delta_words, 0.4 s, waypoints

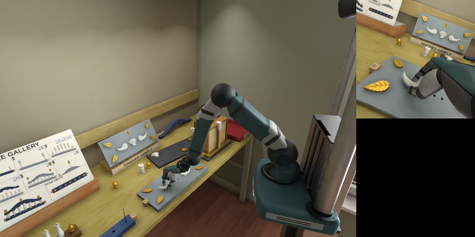R -95 789 858, -28 92 -27, -68 1 74, 7, tips 15 30 124, 16 60 125, 7 44 64. Base. Camera 833, -2 42 91, 100 4 0

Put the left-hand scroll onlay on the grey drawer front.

R left 2 down 5 near 3 tipaway 1 ccw 2 tipright 1 close 7t501509498i501491497m500500500 B500500500
